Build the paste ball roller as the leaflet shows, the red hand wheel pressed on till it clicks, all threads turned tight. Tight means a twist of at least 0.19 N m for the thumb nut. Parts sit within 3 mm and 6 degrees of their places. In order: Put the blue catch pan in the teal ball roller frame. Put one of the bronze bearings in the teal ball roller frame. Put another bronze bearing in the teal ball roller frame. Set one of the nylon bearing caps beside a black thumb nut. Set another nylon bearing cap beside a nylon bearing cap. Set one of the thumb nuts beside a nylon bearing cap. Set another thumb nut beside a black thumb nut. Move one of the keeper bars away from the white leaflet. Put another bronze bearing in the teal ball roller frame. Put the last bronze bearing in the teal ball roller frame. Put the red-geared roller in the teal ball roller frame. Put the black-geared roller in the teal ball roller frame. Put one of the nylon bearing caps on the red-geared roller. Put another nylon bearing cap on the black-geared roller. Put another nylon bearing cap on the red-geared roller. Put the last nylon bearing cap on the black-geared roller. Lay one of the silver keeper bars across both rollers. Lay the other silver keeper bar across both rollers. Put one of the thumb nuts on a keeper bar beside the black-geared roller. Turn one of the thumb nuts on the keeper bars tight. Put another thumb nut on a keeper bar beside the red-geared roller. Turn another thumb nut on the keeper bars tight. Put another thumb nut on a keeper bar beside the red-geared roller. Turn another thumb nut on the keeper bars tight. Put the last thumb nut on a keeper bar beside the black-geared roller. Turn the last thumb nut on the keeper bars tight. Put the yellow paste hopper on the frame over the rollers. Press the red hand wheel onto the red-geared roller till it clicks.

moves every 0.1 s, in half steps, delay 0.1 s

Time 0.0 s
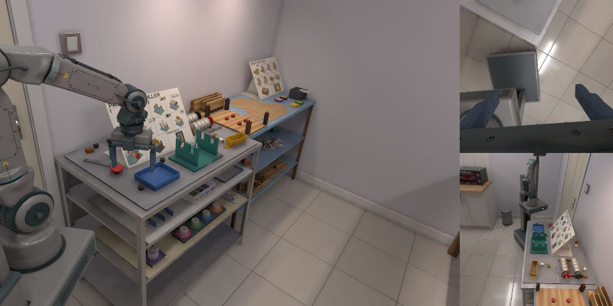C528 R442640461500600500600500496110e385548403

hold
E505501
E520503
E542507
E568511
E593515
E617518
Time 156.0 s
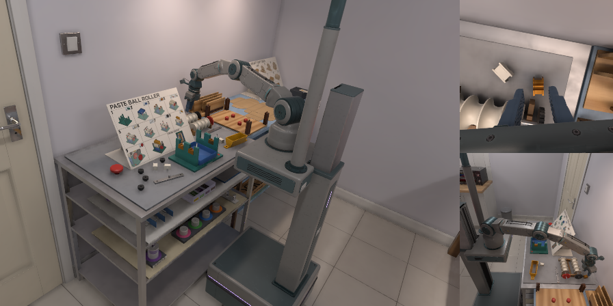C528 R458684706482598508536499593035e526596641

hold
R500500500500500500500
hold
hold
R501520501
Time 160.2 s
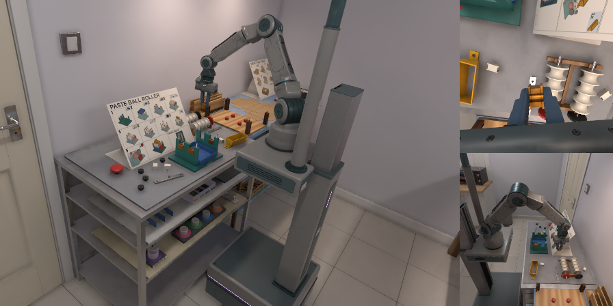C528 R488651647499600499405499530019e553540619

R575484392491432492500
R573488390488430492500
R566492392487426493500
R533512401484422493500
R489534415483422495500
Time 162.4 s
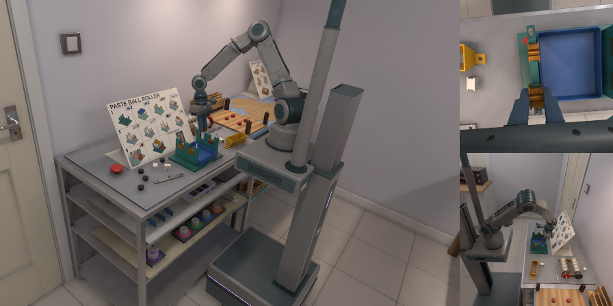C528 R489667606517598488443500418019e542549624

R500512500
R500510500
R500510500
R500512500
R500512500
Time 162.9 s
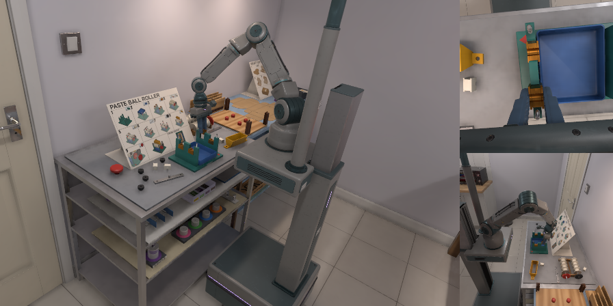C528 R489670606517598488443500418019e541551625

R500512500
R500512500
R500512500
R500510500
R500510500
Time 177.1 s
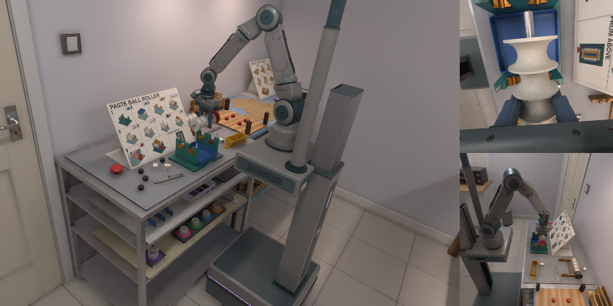C528 R491656599500600500418500558041e546529593

R508534442
R503544473
R501548490
R500538497
R500524500
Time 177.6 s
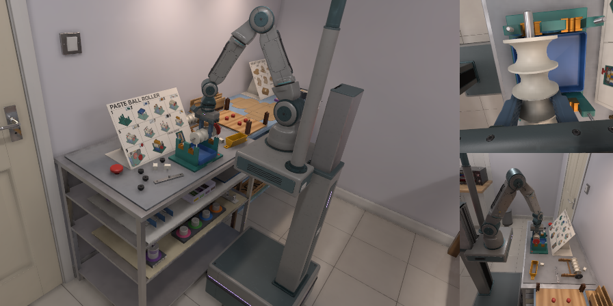C528 R493666585501600500418501558041e538532590

R500510503
R500506503
hold
hold
hold
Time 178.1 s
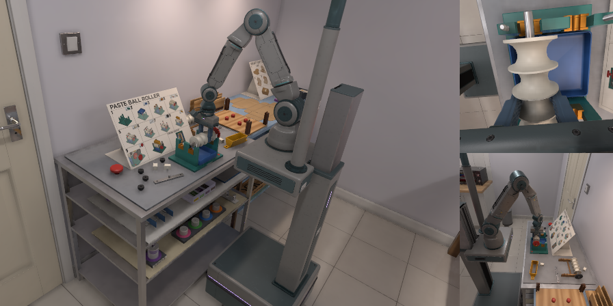C528 R493670586501600500418501558041e534534590

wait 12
R501498499
R500502497
R500508497499500501500
R499510499
R500510500
R500508500
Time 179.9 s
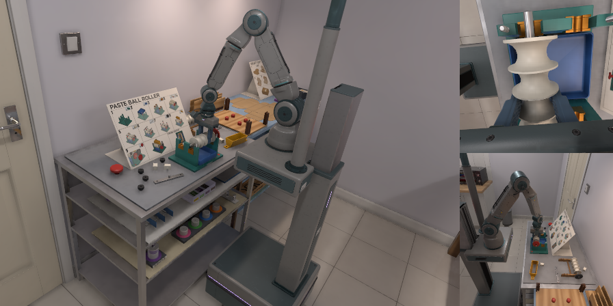C528 R493672585500600499418500558041e533535591

R500510500
R500510500
R500510500
R500508500
R501508499
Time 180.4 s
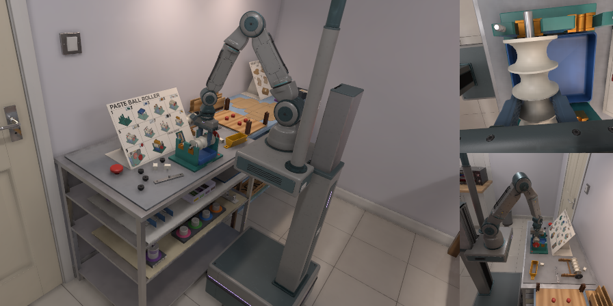C528 R493675585500600499418500558041e530537591

R501508499
R500510500
R501510501
R501506501
hold
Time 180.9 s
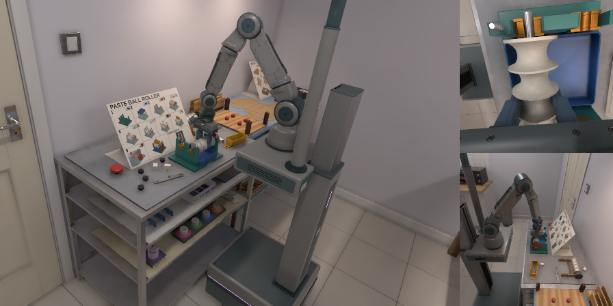C528 R493677585500600500418500558041e528538590

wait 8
R500500500500500500500
hold
hold
hold
R500500500500500500510
R500500500500500500507
hold
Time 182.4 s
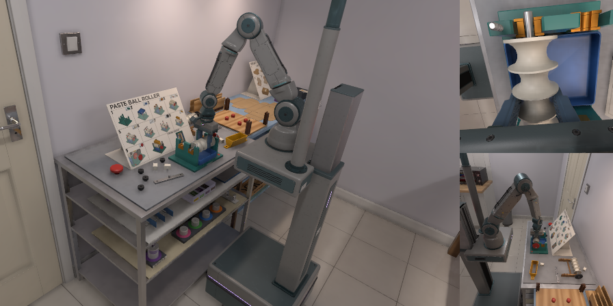C528 R493677585500600500418500558051e528538590

hold
R500492500
R500474500499500501500
R501448501
R503418503
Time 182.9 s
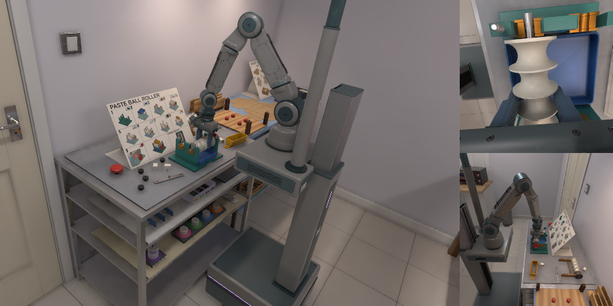C528 R493675585500600499418500557048e530537590

R501412520
R499438562
R499474603499500499511
R498504625
R498518627
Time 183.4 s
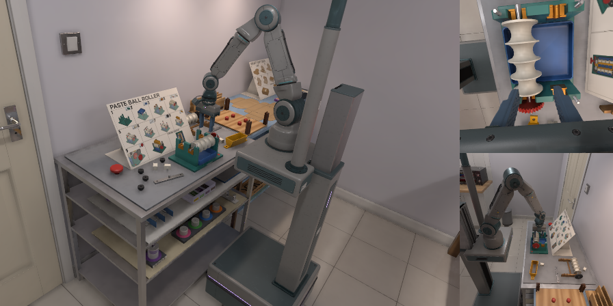C528 R493659596499600499418500557048e545530594

R496522626
R491522626503500500500
R484522625
R475522622
R467522620
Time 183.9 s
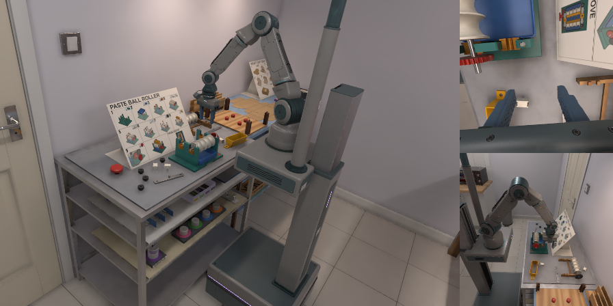C528 R491664629500600499418500557059e545538612

R458522617
R449522615
R441522612
R435522609
R434522605
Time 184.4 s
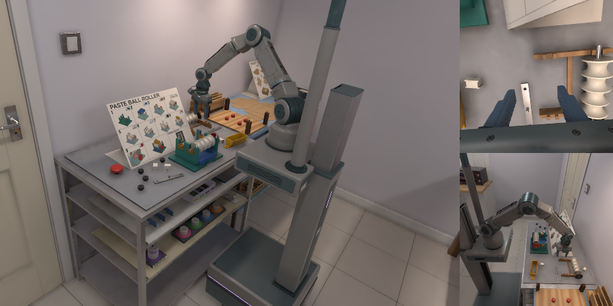C528 R479670659500600499418501557059e539555628

R431520602
R437522589
R456528563
R476528535
R489516512
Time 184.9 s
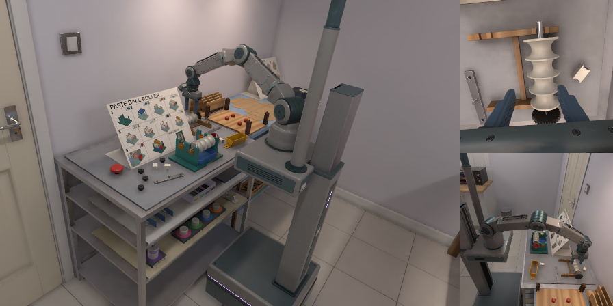C528 R464676683500600499418501557059e529580638

hold
hold
R500498500
hold
R500500500
R499514499
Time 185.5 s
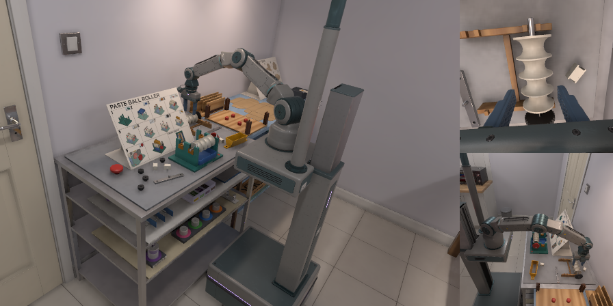C528 R463678685500600500418500557059e528583638

R499532499
R499550499
R499556499
R499548499
R499534499
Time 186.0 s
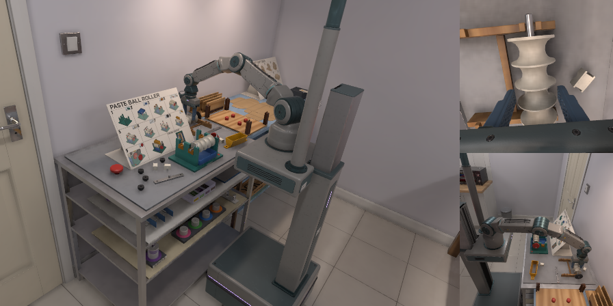C528 R463688685500600500418500557059e526588639

R500518497
hold
hold
R500498500500500500460
R500498500500500500460
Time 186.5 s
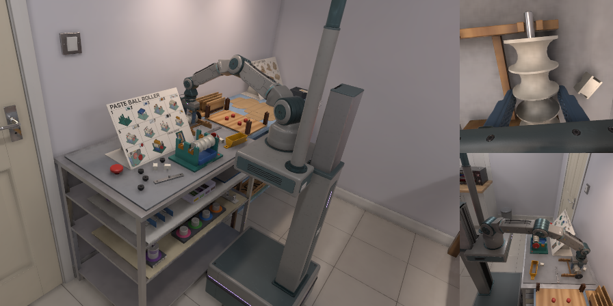C528 R463692684500600500418500557055e525591639

R499500501500500500460
R500500500500500500460
R500500500500500500460
R500500500500500500460
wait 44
R500498500
R500482500
R500460500
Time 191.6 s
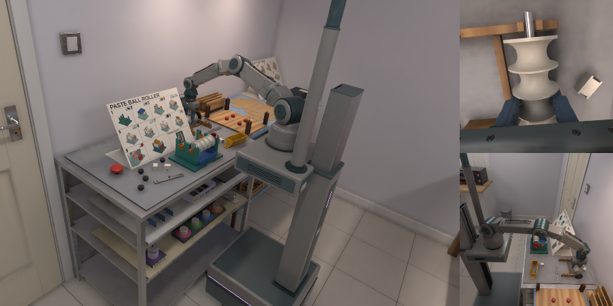C528 R463692684500600500418500557041e526591639

R499442501
R500442500
R500460500
hold
hold
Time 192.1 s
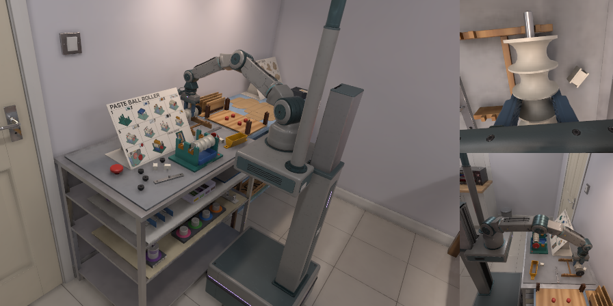C528 R462681685500600500418500557041e527584638

hold
hold
hold
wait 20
R517478491
R535458478
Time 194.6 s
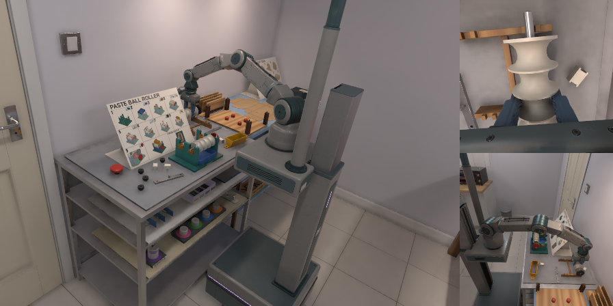C528 R463681684500600500418500557041e527584638

R560434457
R578428438
R586432421
R587442408
R583456397
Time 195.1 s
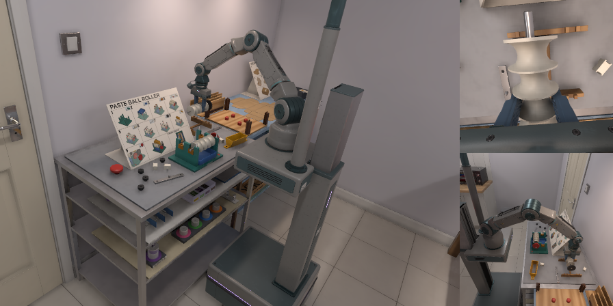C528 R480666670500600501418500557041e540560632

R580466392
R575472386
R567474382
R550474374
R529472368
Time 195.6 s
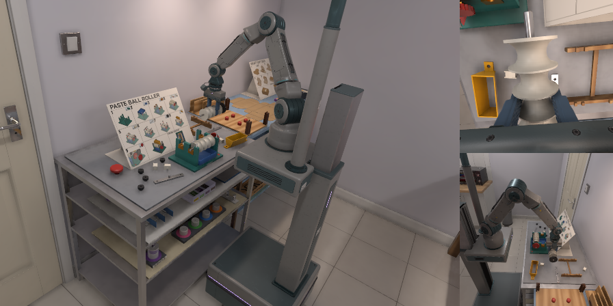C528 R499658642500600500418500558041e552537615

R498468368
R468466374
R440472380
R425484388
R422516402
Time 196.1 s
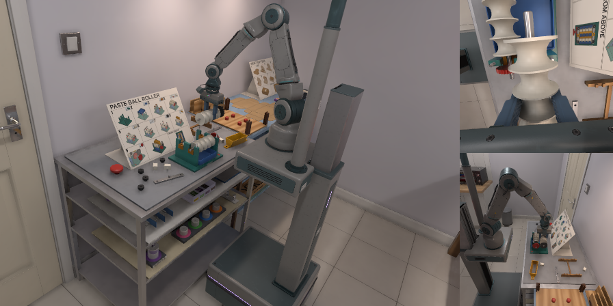C528 R494651610500600500418500558041e553528597

R433552420
R453578448
R471580470
R487556488
R497530497
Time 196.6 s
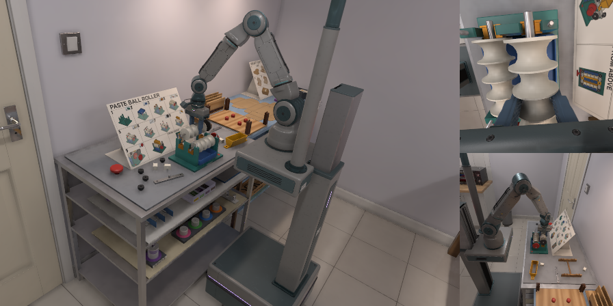C528 R480667594500600500418500557041e534536596

R501512501
R501506501
hold
R500498500
hold
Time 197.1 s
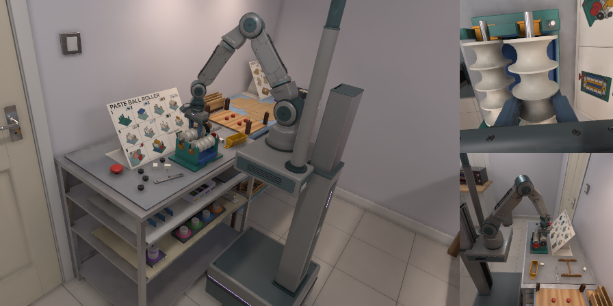C528 R480670594500600500418500557041e530539597

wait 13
R500502500
R500506500
R500510500
R500510500
R501510499
